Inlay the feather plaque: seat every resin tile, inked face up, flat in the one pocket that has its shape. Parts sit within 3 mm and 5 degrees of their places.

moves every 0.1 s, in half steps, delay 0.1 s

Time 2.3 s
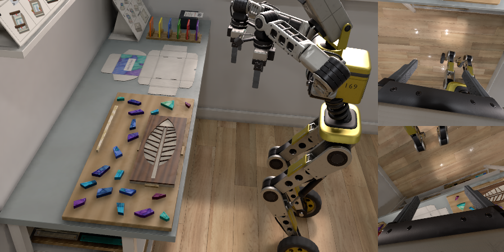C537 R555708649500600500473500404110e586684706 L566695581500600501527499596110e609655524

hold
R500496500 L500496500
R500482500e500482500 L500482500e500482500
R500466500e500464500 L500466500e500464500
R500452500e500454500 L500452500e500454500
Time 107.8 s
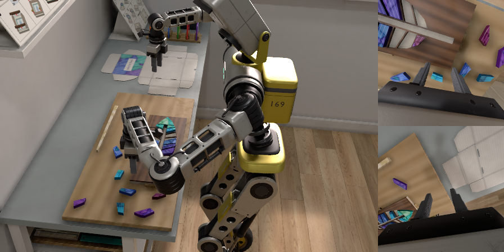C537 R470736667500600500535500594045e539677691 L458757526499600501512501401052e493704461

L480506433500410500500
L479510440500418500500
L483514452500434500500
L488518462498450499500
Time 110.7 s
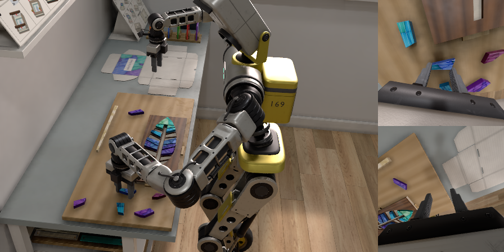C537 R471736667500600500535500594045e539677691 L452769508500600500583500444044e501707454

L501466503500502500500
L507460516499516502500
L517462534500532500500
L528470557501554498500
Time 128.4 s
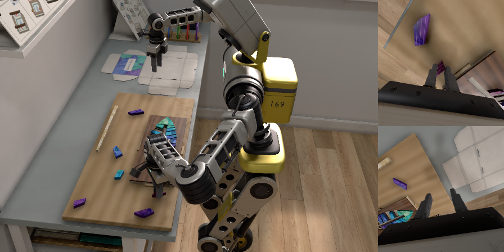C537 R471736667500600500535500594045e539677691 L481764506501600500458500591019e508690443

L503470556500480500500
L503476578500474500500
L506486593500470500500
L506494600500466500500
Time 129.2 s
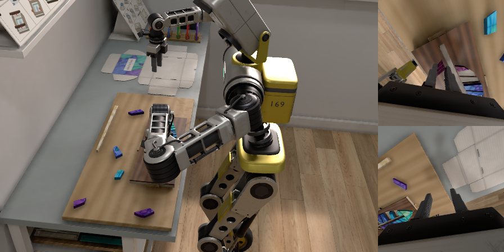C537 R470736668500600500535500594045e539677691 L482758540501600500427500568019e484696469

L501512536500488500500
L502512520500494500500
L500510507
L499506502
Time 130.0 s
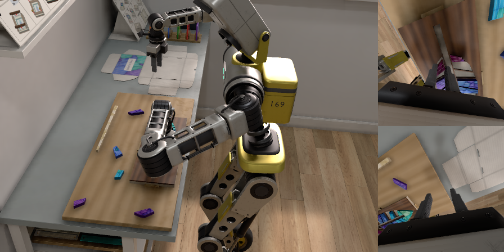C537 R470736667500600500535500594045e539677691 L483761547501600500421500562019e481699475

hold
L500502500500498500500
L503506499
L503510499
L502512501
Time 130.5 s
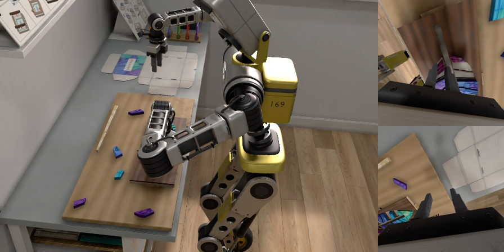C537 R470736667500600500535500594045e539677691 L483762547501600500421500561019e482700475

L500512500
L500512500
L500510500
hold
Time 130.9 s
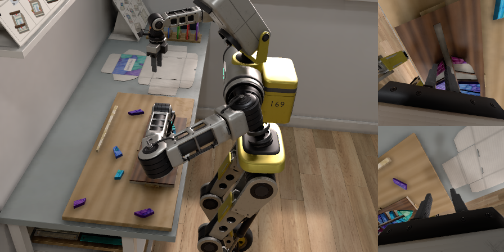C537 R471736667500600500535500594045e539677691 L483765547501600500421500561019e482701475

L500502500500500500505
hold
hold
hold
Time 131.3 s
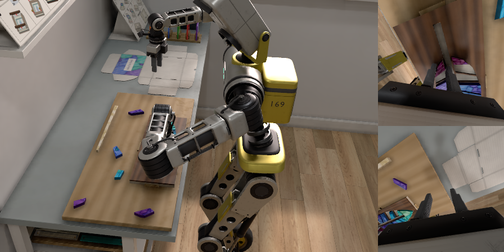C537 R471736667500600500535500594045e539677691 L483765547501600500421500561024e482701475

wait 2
L500488500
L498474499
L487470494500510500500
L470472488500522500500
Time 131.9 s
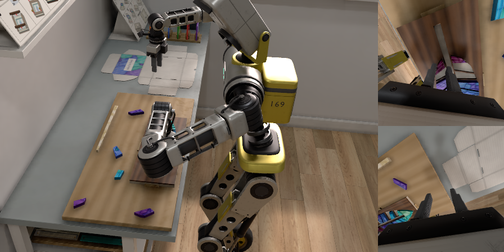C537 R471736667500600500535500594045e539677691 L482761546501600500422500563024e482699474

L447478479500536500500
L431482471500550500523
L416490464500560500500
L408496459500566500500
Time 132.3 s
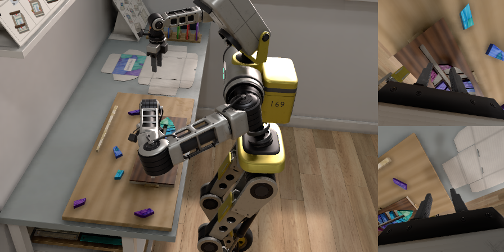C537 R471736667500600500535500594045e539677691 L468757541501600500448500585047e482693470

L408504462500566500500
L416508464500562500500e498486499
L433514472499550502500e497488501
L450516478499538502500e497498505
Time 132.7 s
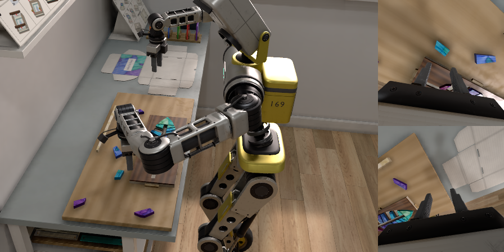C537 R470736667500600500535500594045e539677691 L450759533501600500489500599047e482690469

L468518487500526500500
L481518493500514500500
L493518496499506502500
L498514499
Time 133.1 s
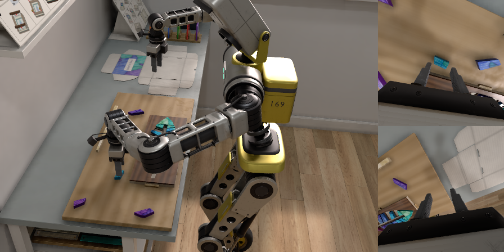C537 R470736667500600500535500594045e539677691 L446763531500600500502500600047e482692470

L500508500
L500506500
hold
hold
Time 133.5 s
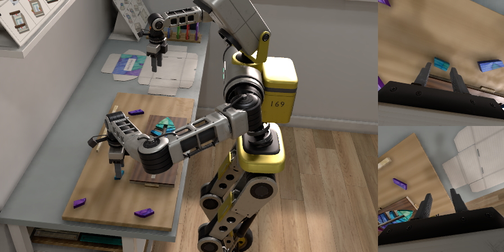C537 R471736667500600500535500594045e539677691 L446764531500600500502500600047e482692470

hold
L501506503
L501514503503502499500
L502518501
L501516498
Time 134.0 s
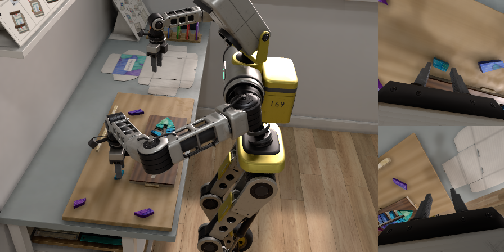C537 R470736667500600500535500594045e539677691 L446766531500600501503499600047e482693471

L502510501
L500506500
hold
hold
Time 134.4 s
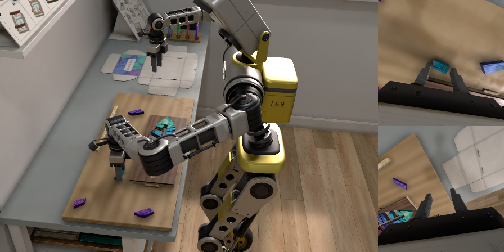C537 R470736667500600500535500594045e539677691 L446768531500600501503499600047e482694471

L500500500500500500491
hold
hold
L500500500500500500497
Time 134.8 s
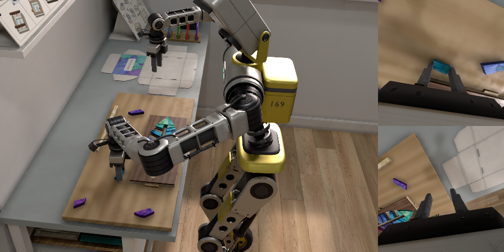C537 R470736667500600500535500594045e539677691 L446768531500600501503499600039e482694471

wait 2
L500484500
L501466503500498500500
L507460516500490500500
L517464534500480500500
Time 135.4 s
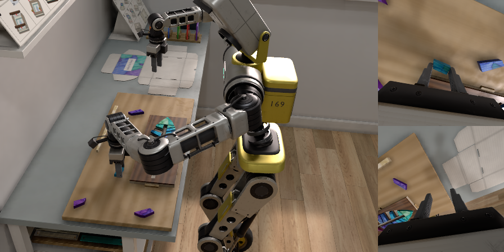C537 R471736667500600500535500594045e539677691 L446763532500600501500499600039e482692471

L528470557500468500500
L537476577500456500500
L543486593500444500500
L548492601500438500500
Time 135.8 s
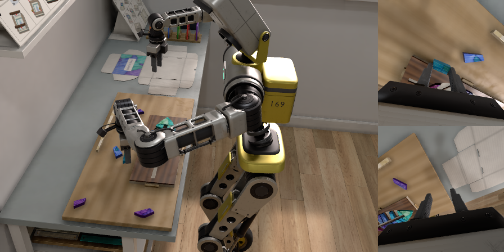C537 R471736667500600500535500594045e539677691 L454758548500600501469499595039e477692480

L552496606500436500500
L551498607500436500500
L549500606502436501500
L549502603502436501500
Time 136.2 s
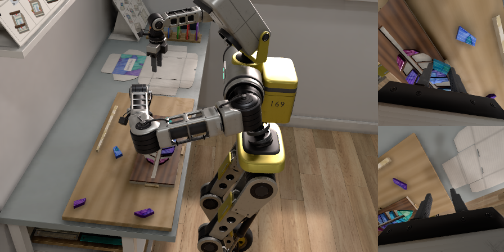C537 R470736667500600500535500594045e539677691 L464757570500600500429499571039e473695498

L549504599500440500500
L544506591500444500500
L534508573502454501500
L527510555502466501500
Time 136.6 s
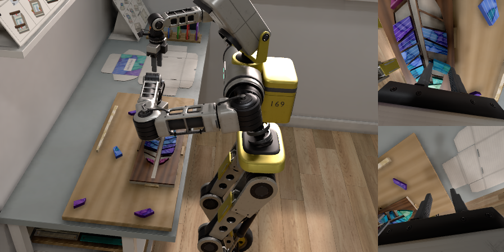C537 R471736668500600500535500594045e539677691 L474758590500600500407499537039e475699517

L518510535502478501500
L511510521500488500500
L504510509500494500500
L501508503
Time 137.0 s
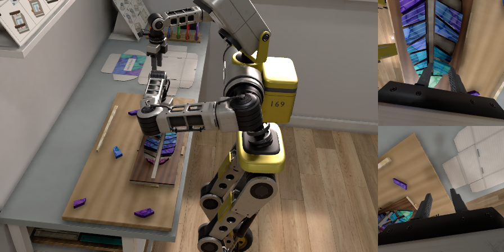C537 R470736667500600500535500594045e539677691 L476760595499600500404499526039e476700522

hold
L500502500
hold
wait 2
L500504500
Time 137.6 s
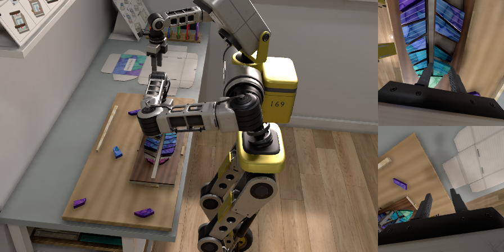C537 R470736667500600500535500594045e539677691 L476761595499600500404499526039e476701522

L500508500
L500512500500502500500
L501512498
L501512498
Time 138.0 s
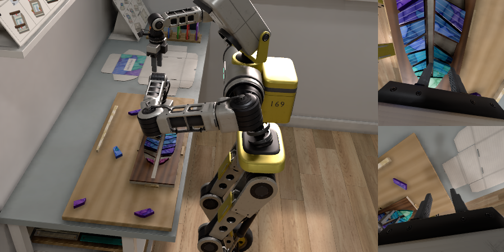C537 R471736667500600500535500594045e539677691 L476763595499600500404499527039e476702522

L500512500
L500510500
L500508500
L500504500500500500504
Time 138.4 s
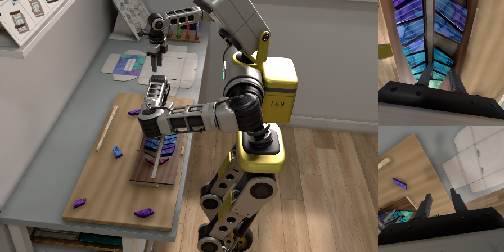C537 R471736667500600500535500594045e539677691 L476765595499600500404499527039e477702523

hold
hold
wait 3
L500488500
L498476499
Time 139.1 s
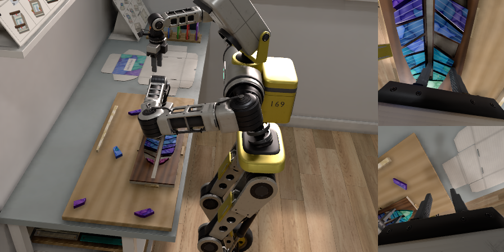C537 R471736667500600500535500594045e539677691 L476765595499600500404499527043e477702523

L491468485500498500500
L479470466500496500500
L463476442500494500500
L453484421500492500500
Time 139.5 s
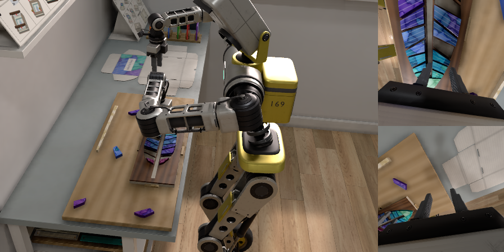C537 R471736667500600500535500594045e539677691 L473759590499600500403499525043e474699515

L442490405500490500500
L436494394500488500500
L434496390498488499500
L434498390498488499500
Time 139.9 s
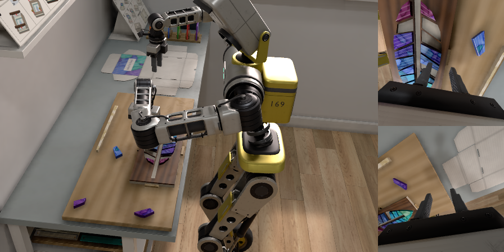C537 R470736667500600500535500594045e539677691 L461757569499600501402499518043e474696495

L435500393498488499500
L436502392500488500500
L434500390500488500500
L434500390500488500500
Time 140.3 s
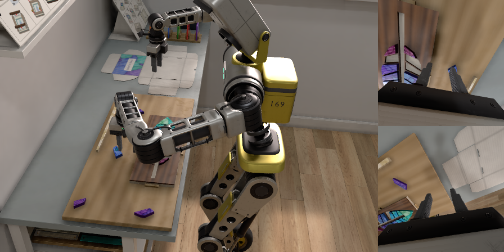C537 R470736667500600500535500594045e539677691 L447757546499600500400499509043e478694478

L435500393498490499500
L435500393498490499500
L434502390500488500500
L436504392500488500500
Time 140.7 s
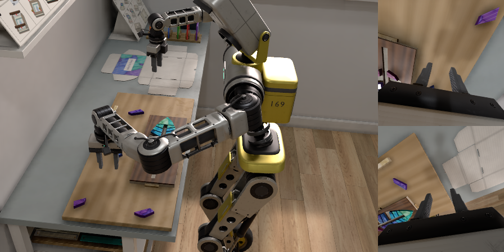C537 R471736667500600500535500594045e539677691 L433757523500600500400500501043e483693469

L439506398500488500500
L444508408500490500500
L455514425499492502500
L467518444499494502500
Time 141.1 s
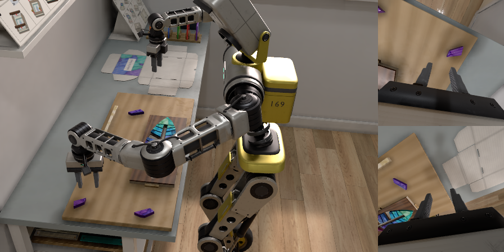C537 R470736667500600500535500594045e539677691 L420758501500600501400501493043e484693468

L477520465
L487518480500498500500
L494516491
L498514496
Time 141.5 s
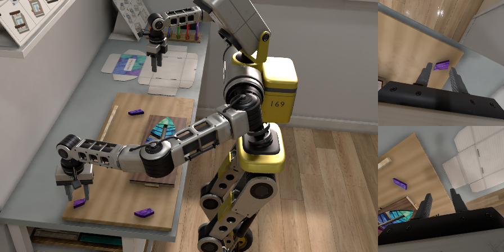C537 R470736667500600500535500594045e539677691 L416762494500600501400500490043e483694470

L500510500
L500506500
hold
hold
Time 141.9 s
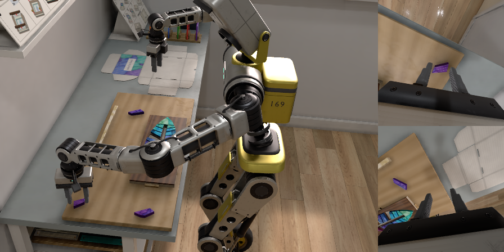C537 R471736667500600500535500594045e539677691 L416764494500600500400500490043e483695470

hold
L501508503
L500514504498498499500
L498516503
L499514502
